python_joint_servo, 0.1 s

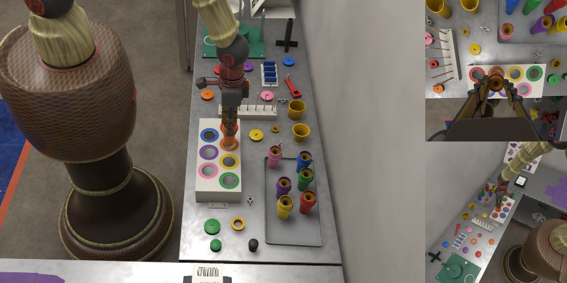R joints 19 23 29 103 0 25 -20, 510 -162 158, 0 0 -100, 1 -100 0, 36. Torso joints 356. Camera 474 -974 1093, -1 62 -78, 100 1 0
arm.servo_j([0.329, 0.407, 0.509, 1.794, 0.008, 0.430, -0.342])
arm.gripper.move(0.036)
torso.move(0.356)

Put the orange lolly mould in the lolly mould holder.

arm.servo_j([0.329, 0.442, 0.524, 1.775, 0.009, 0.398, -0.343])
arm.gripper.move(0.032)
